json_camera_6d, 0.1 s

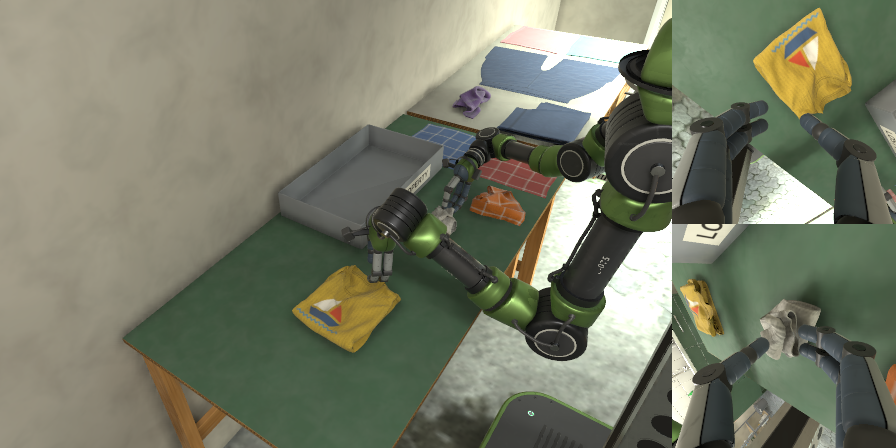R 338 -55 1556, -41 90 13, 55 13 82, 32, tips 0 -25 145, 12 24 146, -12 24 147. L 83 93 1133, -9 71 70, -15 -70 70, 35, tips 0 27 146, 12 -26 146, -12 -25 147. Base. Camera 1004, -4 -78 -62
{"right": {"position": [0.338, -0.055, 1.556], "rotation": [-0.725, -0.410, 0.554, 0.553, 0.134, 0.822], "gripper": 0.032, "thumb": [0.000, -0.025, 0.145], "index": [0.012, 0.024, 0.146], "middle": [-0.012, 0.024, 0.147]}, "left": {"position": [0.083, 0.093, 1.133], "rotation": [-0.985, 0.035, -0.170, -0.146, -0.701, 0.698], "gripper": 0.035, "thumb": [0.000, 0.027, 0.146], "index": [0.012, -0.026, 0.146], "middle": [-0.012, -0.025, 0.147]}, "base": [0.000, 0.000, 0.000]}

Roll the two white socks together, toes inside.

{"right": {"position": [0.348, -0.062, 1.565], "rotation": [-0.725, -0.411, 0.553, 0.577, 0.077, 0.813], "gripper": 0.032, "thumb": [0.000, -0.025, 0.145], "index": [0.012, 0.025, 0.146], "middle": [-0.012, 0.024, 0.146]}, "left": {"position": [0.083, 0.093, 1.133], "rotation": [-0.985, 0.036, -0.170, -0.146, -0.701, 0.698], "gripper": 0.035, "thumb": [0.000, 0.026, 0.145], "index": [0.012, -0.025, 0.147], "middle": [-0.012, -0.025, 0.147]}, "base": [0.000, 0.000, 0.000]}
